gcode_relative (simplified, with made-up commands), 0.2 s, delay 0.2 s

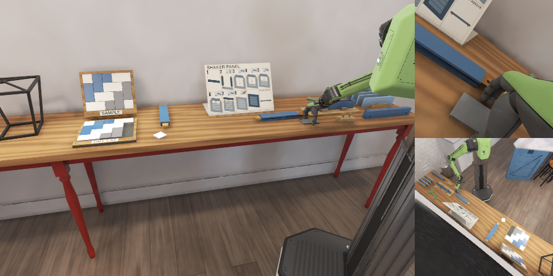R 271 -486 15, 1 -2 -100, 57 -82 2, 62, tips 15 8 125, 24 85 125, 6 85 126, -10 40 66. Base. Camera 306 915 628, 34 -79 -51, -91 -41 2

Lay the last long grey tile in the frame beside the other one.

G91 G1 X-0.3 Y0.0 Z-0.1 A0.0 B0.0 C0.0 S32.9
M100 (thumb) 0.6 -6.9 0.1
M100 (index) 0.0 2.5 0.1
M100 (middle) 0.0 1.9 0.1
